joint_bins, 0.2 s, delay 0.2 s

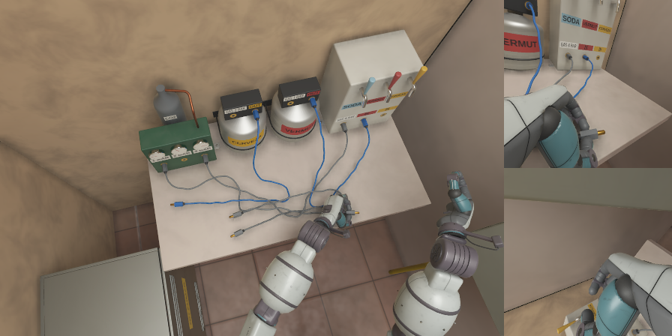R joints 18 -24 -5 126 -31 -57 139, 698 -123 357, 95 19 25, 31 -61 -73, 17, tips 24 32 133, 25 85 136, 9 54 93. L joints 20 30 -25 104 42 -46 44, 645 83 7, 5 -68 -73, -100 -7 -1, 3, tips 24 -40 133, 27 -72 135, 9 -55 89. Torso joints 560. Base. Camera 311 420 1243, 36 3 -93, 9 -100 0

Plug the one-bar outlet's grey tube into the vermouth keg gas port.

128 128 128 127 128 128 128 36 128 128 128 128 128 128 128 128 128 125 122 140 141 107 109 158 0 128 127 127 128 129 127 128 128 127 128 128 128 128
